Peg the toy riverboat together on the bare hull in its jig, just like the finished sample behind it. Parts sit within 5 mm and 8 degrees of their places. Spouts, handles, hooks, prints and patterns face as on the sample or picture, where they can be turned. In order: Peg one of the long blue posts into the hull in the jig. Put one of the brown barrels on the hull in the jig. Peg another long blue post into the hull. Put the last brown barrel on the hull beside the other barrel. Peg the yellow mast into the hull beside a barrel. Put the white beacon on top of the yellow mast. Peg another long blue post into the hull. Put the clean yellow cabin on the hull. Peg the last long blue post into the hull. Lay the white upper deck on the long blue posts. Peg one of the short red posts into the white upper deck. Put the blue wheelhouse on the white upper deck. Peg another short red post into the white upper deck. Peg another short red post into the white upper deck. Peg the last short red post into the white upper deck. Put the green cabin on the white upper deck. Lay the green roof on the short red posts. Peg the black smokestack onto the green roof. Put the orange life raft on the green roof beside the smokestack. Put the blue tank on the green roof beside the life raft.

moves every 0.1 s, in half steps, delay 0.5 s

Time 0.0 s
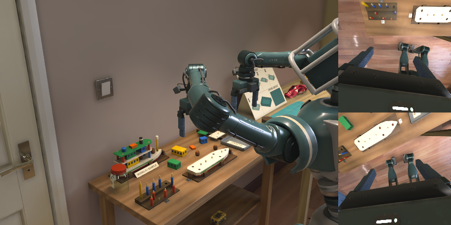C521 R576633597500600500583500556110e648588618 L519630538500600500583500556110e523583463

hold
B504499503
B515496511
B529493521
B542491530
B551490536
B555489540
B555488540
B551489537
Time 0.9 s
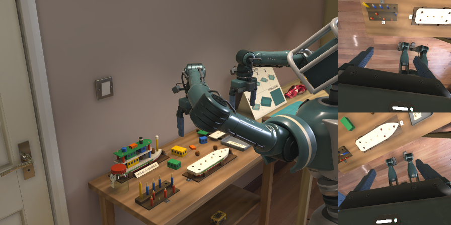C521 R571632600500600501581500559110e642588624 L517630540499600500581500559110e522583465

B543491531
B530493523
B517496513
hold
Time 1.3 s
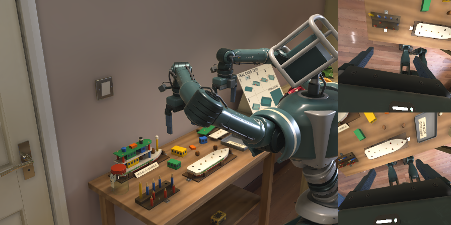C521 R551633614500600500573499568110e619588646 L504630548500600500573500568110e519583474

hold
hold
hold
hold
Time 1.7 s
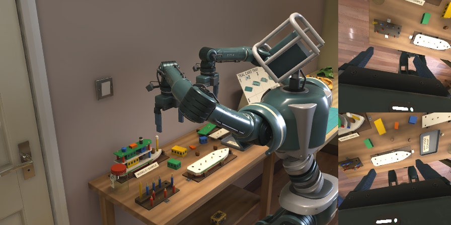C521 R538633622501600500568499573110e604588658 L496630552500600500568500573110e517583479

hold
hold
hold
L499500498
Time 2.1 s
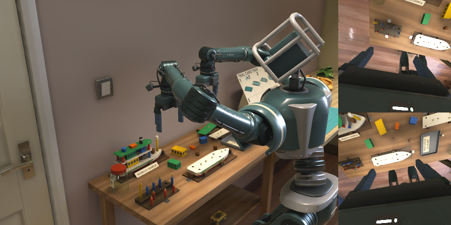C521 R539633621500600500568500573110e604588658 L497630551500600500568500573110e517583479

L496500493500496500500
L493500490503494501500
L491500487503492501500e507504487
L488502481502490499500e511502486
L486502478503488501500e511508481
L485504474504486500500e511514477
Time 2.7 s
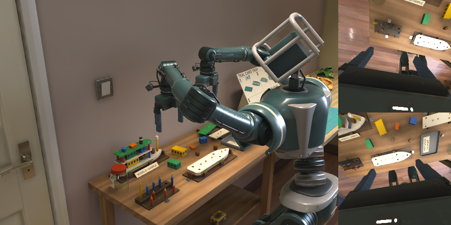C521 R539633622500600500568500573110e604588658 L496630551500600500567500574110e517583479

L484506472504484500500e512516476
L483508471504484500500e512518476
L484510468505482497500e511522474
L484512468505482497500e510526472
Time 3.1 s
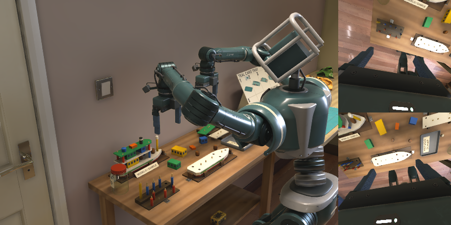C521 R539633622500600500568500573110e604588658 L494631547499600502562499579110e518585475

L484516468505482497500e509530473
L485520472506482495500e509534473
L486524473508482494500e505536479
L488528477508484494500e505540479
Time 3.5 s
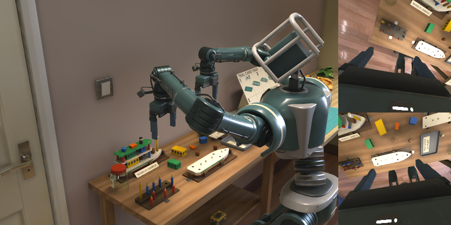C521 R539633622500600500568500573110e604588658 L490632540500600507551494586110e521589469

L491530482507484492500e501540484
L492532488505486493500e496542488
L495534494505488493500e494544492
L496536500507490492500e491546496
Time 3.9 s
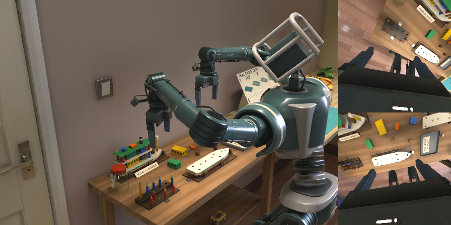C521 R539633622500600500568500573110e604588658 L486637533502599512538488592110e523597463

L497536508504492491500e487544500
L498534514503494492500e481540507
L498534519503496492500e480538510
L498530523502498495500e479534511
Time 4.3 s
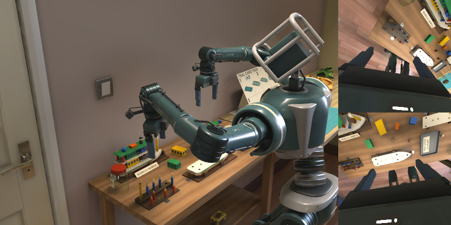C521 R539633622500600500568500573110e604588658 L485644531506598518527481594110e523607460

L498528528500498496500e477526516
L499524530498500496500e476520519
L499522530496502497500
L499516530496502500500
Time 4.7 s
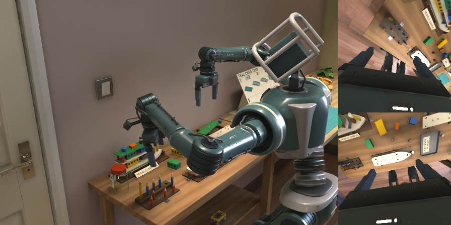C521 R539633622500600500568500573110e604588658 L484652533512597522521476595110e519616461

L499514530495502503500e477508525
Re501496502 L498510528495502503500e479498524
Re503498501 L497508524493502504500e479492524
Re504500498 L494504523491502505500e480490526
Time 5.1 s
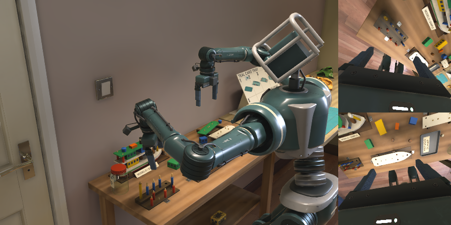C521 R539633622500600500568500573110e604588658 L484657540515597521520477595110e514621466

L495502521489502505500e483488524
L494498514490502507500e487484522
L492498511490500507500e489484517
L491498509493500508500e492482515
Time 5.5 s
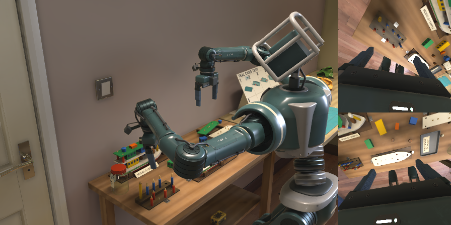C521 R539633621500600500568499573110e604587658 L483660546513598516522481596110e509621471

L493498508493500508500e493484513
L493494504492500506500e493486513
L492494502494500505500e495484512
L492496502495498507500e497484508
